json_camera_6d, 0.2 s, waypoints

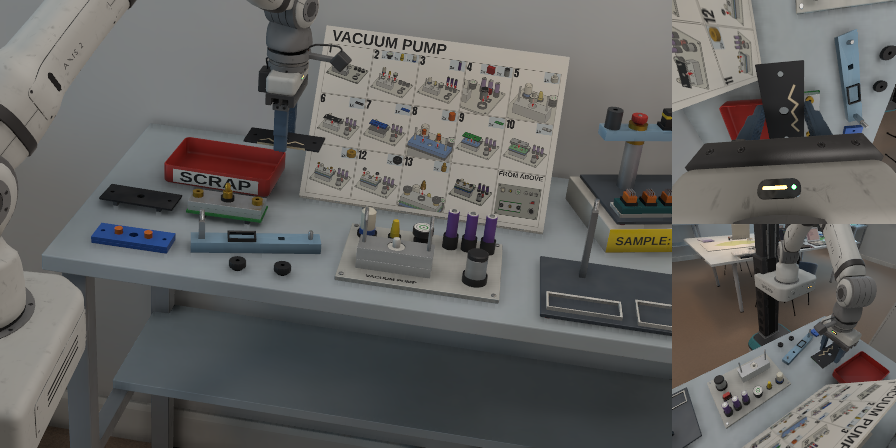R -84 -144 1842, -7 88 46, -18 45 -88, 55. Base. Camera 863, 7 -88 -46
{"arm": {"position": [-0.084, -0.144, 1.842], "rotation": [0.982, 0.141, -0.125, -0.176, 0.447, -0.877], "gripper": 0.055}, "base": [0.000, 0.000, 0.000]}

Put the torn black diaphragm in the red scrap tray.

{"arm": {"position": [-0.120, -0.165, 1.875], "rotation": [0.982, 0.144, -0.123, -0.176, 0.450, -0.876], "gripper": 0.046}, "base": [0.000, 0.000, 0.000]}
